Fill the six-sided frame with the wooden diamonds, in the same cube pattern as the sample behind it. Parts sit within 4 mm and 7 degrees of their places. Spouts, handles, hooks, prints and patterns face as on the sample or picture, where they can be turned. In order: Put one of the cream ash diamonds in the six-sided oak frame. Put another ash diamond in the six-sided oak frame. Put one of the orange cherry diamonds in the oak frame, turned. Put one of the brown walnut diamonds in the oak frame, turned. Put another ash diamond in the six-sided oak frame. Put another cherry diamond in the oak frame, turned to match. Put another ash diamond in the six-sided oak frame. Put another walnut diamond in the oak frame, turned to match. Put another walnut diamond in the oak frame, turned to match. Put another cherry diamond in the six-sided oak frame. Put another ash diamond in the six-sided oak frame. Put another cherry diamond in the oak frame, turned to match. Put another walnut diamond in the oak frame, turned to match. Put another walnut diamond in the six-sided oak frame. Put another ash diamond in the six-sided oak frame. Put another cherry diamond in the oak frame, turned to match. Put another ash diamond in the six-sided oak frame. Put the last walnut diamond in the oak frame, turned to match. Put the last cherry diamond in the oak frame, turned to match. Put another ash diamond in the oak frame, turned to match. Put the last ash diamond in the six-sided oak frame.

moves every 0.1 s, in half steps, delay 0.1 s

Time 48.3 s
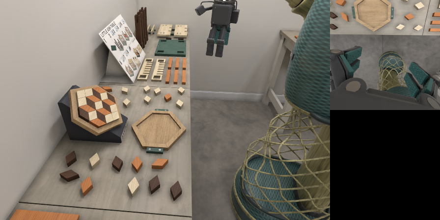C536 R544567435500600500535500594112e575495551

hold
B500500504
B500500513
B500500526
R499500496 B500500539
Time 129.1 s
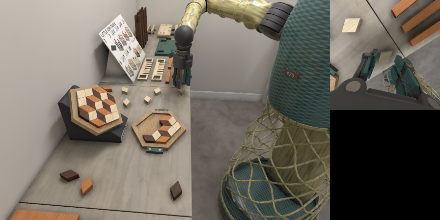C536 R519630493500600500584500554045e554558607

R500520498
R501526498
R501526498
R500520500
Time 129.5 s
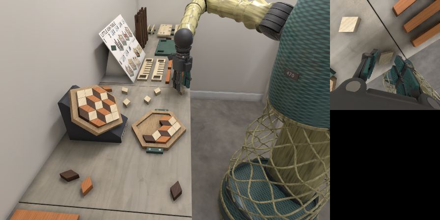C536 R519635493500600500584500554045e553557607

R500512500
hold
hold
R502500500500500500484
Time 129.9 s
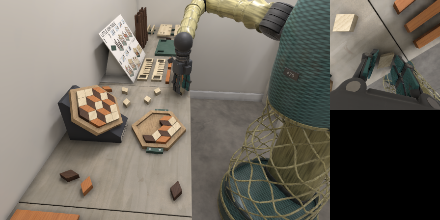C536 R519637493500600500584500554045e553557606

R502500500
hold
R500498498
hold
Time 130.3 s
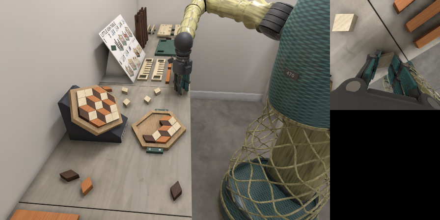C536 R519637493500600500584500554030e553557606

hold
hold
R499482496500500500490
R495462489500502500490
R487442464500502500490
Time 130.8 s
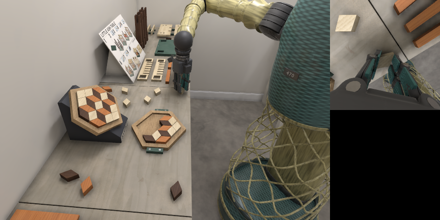C536 R519635492500600500584500554030e553557606

R478434440500504500500
R466450417500504500500e410426433
R464474406500504500500e399426413
R462490398500504500500e396430399
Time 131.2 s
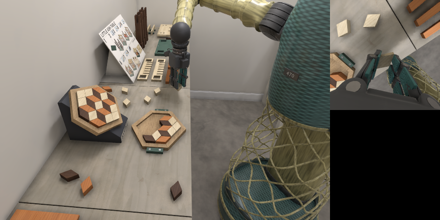C536 R513623479500600500586500551030e540546597

R459496395498506500500
R459500395498506500500
R459500395498504500500
R457500395498504500500
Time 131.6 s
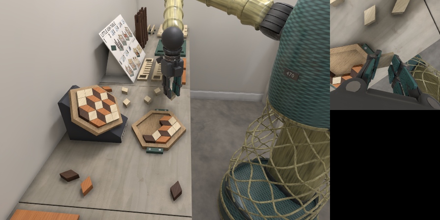C536 R505623456501600501588499548030e519531573

R457500395498504500500
R459502395499504502500e445486396
R460506398499506502500
R466516416
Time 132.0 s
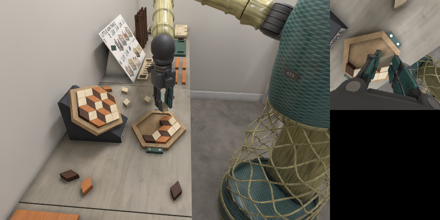C536 R497623433501600500589499545030e505525549

R472528435498504500500
R483530463
R492526485
R497516497
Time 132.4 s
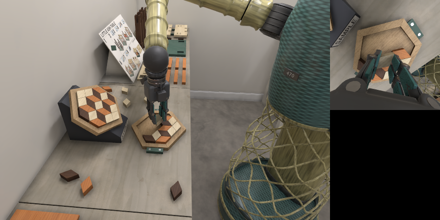C536 R492629421501600500590499543030e498526532

hold
R500500500
hold
hold
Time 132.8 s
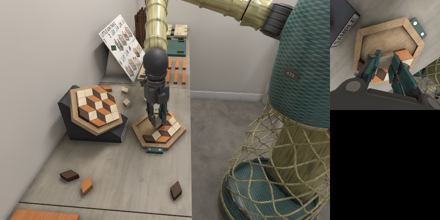C536 R492629420500600500590500543030e498527532

hold
R500500500
R500500502
hold
hold
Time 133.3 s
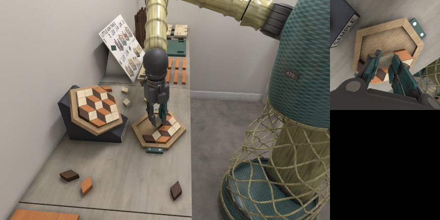C536 R492630421500600500590500543030e498527532

hold
R501508496
R503514495
R503518495
R505514497
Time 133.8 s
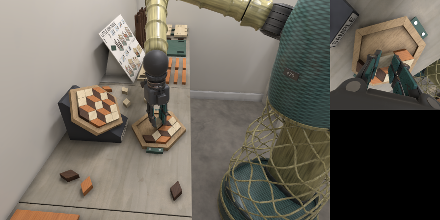C536 R492631420501600500590500543030e498527532

R506508499
R506504499502500500515
hold
R501500498500500500500
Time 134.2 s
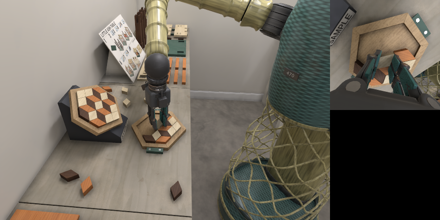C536 R493633420501600500590499543031e497528530

R500500500
hold
hold
hold
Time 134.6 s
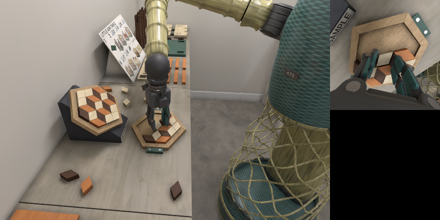C536 R493634420501600500590499543045e497528530

R497484495
R489468486
R471462462
R453466439500498500500
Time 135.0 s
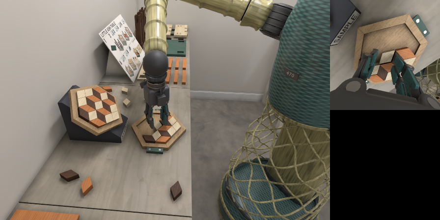C536 R491629418501600500590500543045e497527530

R441480423
R438494418500498502500e480514423
R436500418500498502500e481518418
R436502418500498500500
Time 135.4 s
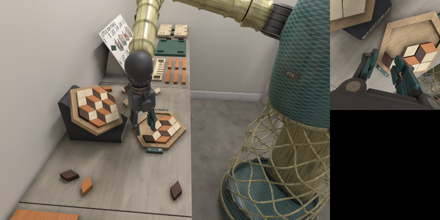C536 R479626401501600501590499544045e494526515

R435498417498498500500
R436502418499496502500
R436500418
R436502420
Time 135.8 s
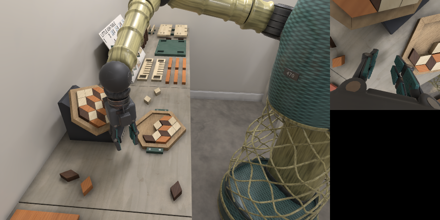C536 R465626383501600500589499546045e491530497

R436500418499498502500
R436502418
R436502418500498502500
R439506422500498502500
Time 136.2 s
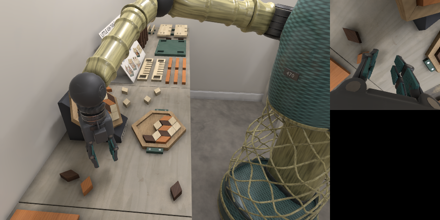C536 R449626363502600500588498548045e492538471

R448512436
R462520453499498502500
R480520474
R491516490
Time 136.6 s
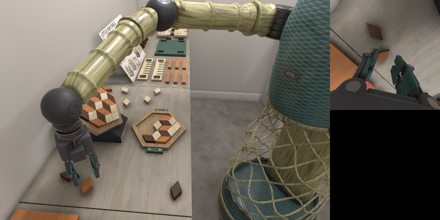C536 R441629353502600500587498549045e494544458

hold
hold
hold
R500512500
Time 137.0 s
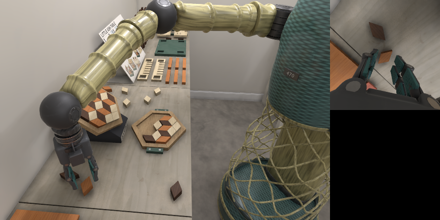C536 R441630352501600500587499549045e494545456

R500522500
R502530500
R500528500
R500520500
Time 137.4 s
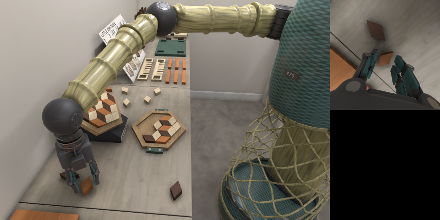C536 R441635352501600500587499549045e494548456

R500512500
hold
hold
R502498501500500500484
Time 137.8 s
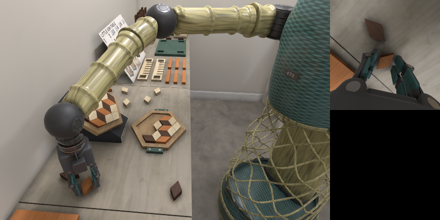C536 R441637352501600500587499549045e494549455

hold
R500500500
hold
hold
